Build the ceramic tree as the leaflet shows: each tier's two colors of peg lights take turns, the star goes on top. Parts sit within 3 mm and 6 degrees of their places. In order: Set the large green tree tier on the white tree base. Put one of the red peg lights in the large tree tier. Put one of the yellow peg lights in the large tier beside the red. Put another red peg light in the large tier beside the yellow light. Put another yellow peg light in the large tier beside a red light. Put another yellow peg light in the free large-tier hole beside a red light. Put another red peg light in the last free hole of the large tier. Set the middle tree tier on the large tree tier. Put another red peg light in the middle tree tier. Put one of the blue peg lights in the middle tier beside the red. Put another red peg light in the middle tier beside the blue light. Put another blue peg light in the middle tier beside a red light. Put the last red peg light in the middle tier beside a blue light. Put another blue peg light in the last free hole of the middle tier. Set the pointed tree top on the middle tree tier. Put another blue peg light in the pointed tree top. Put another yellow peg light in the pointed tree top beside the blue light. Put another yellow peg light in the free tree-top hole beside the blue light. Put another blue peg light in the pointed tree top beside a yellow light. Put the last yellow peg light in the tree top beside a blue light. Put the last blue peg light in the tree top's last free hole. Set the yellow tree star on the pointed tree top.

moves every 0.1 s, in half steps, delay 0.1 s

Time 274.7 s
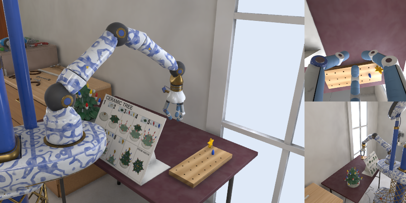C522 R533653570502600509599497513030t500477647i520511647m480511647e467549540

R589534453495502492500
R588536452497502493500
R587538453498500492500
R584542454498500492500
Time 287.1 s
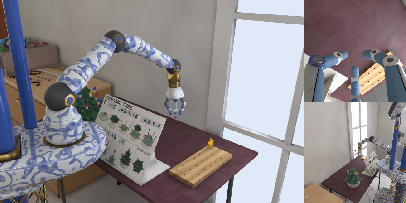C522 R538656584510599503583494444036t500474647i523513647m478513647e465561553

R587530449504512493500
R586532451506512494500
R584532449506512494500
R583532451504512493500
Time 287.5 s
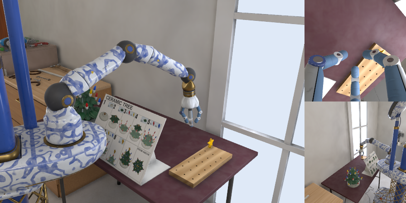C522 R557663573514599506577493436036t500474647i523513647m478513647e478572546

R578532455504510493500
R567530462503506495500
R553526470504504498500
R536520480502504497500
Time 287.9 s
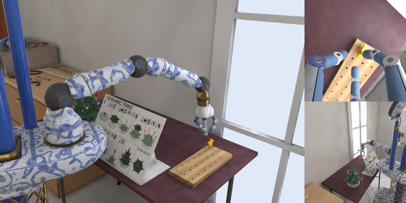C522 R573670564517598507572492431036t500474647i523513647m478513647e488587537

R521514490
R508506495
hold
R500500500
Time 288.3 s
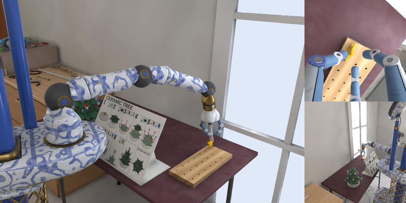C522 R577672561518598507571492430036t500474647i523513647m478513647e490590535

hold
R500502500t500503500i496498500m503499500
R502518501502500501500t500506500i495497500m505498500
R501536503i495497500
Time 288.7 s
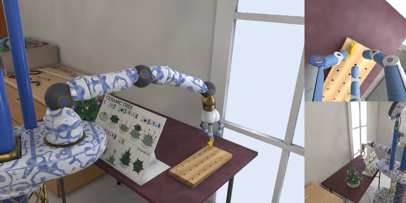C522 R577673562519598507571492430033t500475647i521512647m479512647e490590535

R501542503502502501500t500505500i494497500m505497500
R499536502t500505500i494497500m505497500
R500524500t500505500i494497500m505497500
R501512498t500505500i494497500m505497500
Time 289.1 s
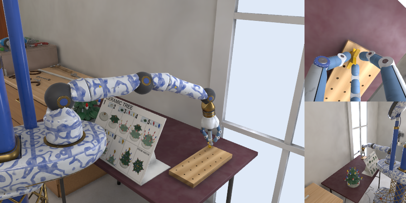C522 R577681562518598508570493429019t500482647i515508647m484509647e491597534

Rt500505500i494497500m505497500
R500502500t500505500i494497500m505497500
Rt500500499i498499499m505497500
Rm506496499
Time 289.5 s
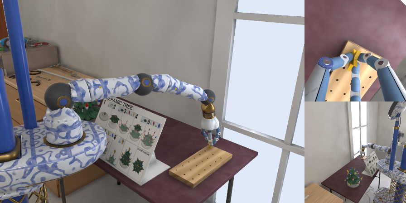C522 R577682562518598508570493429010t500486648i509507648m489507648e491599534

Rm506495499
Rt500502500i498498499m502498499
Rt500506498i494495497m505496497
R500498500t500510496i490493494m508494494
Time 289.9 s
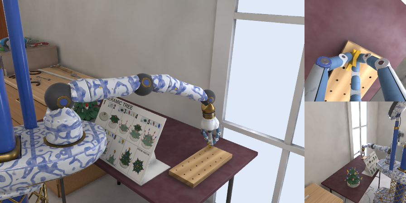C522 R577682562518598508570493429008t500484647i509506647m493505648e491599534

R500492500t500511495i489492493m510493492
R500482500m510493493
R500466500i491493495m509493494
R500458500t500509496
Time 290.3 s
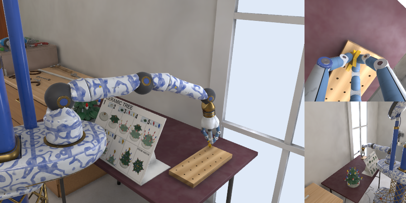C522 R577680562518598508571493429004t500485647i506505646m494505646e491597534

R498470499i492493495m508493495
hold
hold
hold
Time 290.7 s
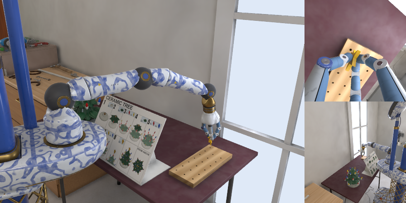C522 R577675562518598508570493429004t500485647i506505646m494505646e490593534

R490492505500498500500t500518490i483488487m517488487
R476484511t500527483i473482475m527482475
R458476521500498500500t500531478i468479468m532479468e468440539
R442472527500496500500i470480470m530479469
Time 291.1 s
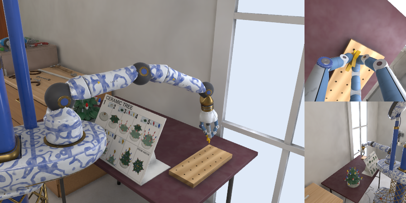C522 R574673564518598509571493430001t500486646i504504645m496504645e489588537

R426466534499494502500i469480469m532480468
R412460541499494502500t500529480
R405458544499492502500
R404460546498492503500
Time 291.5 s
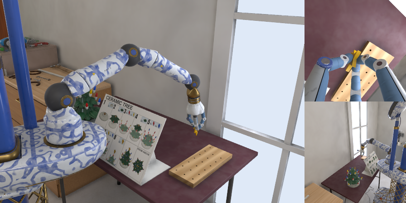C522 R557665572518598510574493433001t500487646i505504645m495504645e477570546

R405462544498492503500
R407462545500490504500
R404462546500490504500
R405462544499490502500
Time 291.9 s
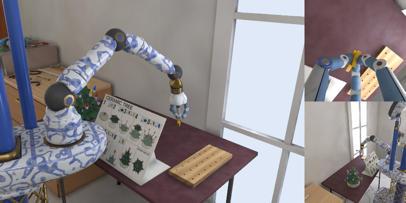C522 R536657581515598511579494439001t500487646i505504645m495504645e462555550

R404462546499488502500
R406462547500488504500
R407464545500488504500
R406464547501488503500
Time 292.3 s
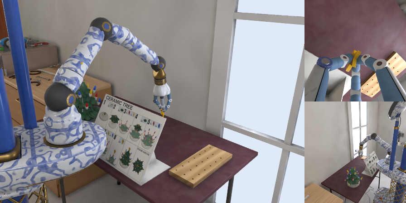C522 R515649591513598512584495446001t500487646i505504645m495504645e448545551

R404464546501488503500
R405466544501488503500
R407466545501488503500
R406466547501488503500
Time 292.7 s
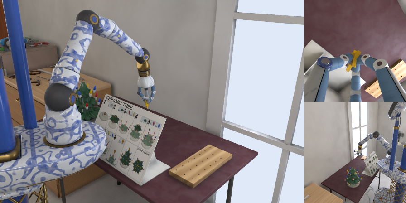C522 R491640602511598514589497455001t500487646i505504645m495504645e432536549

R404466546499488502500e447484494
R405466544499488502500e447486494
R404466546501488503500
R404468546501488503500
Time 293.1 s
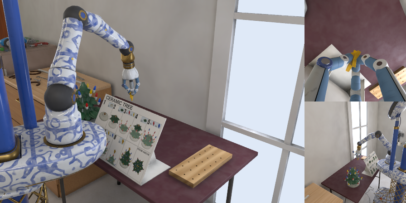C522 R472634611509599514592497462001t500487646i505504645m495504645e423533547

R404468546501488503500
R404468546501488503500
R406468547502488501500
R404470546502490501500
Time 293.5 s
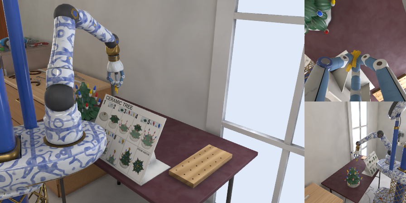C522 R451627620506599515596499470001t500487646i505504645m495504645e414531546

R403472545501490503500
R404472546501490503500
R403472547502490501500
R403474547502492501500
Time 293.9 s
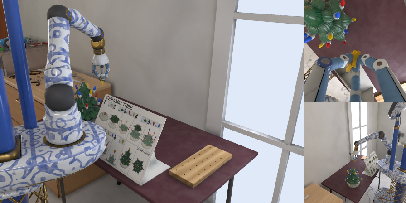C522 R427620632504599517598500479001t500487646i505504645m495504645e405533547

R404478546502492501500
R409482542502492501500
R423488536
R438496530502496501500
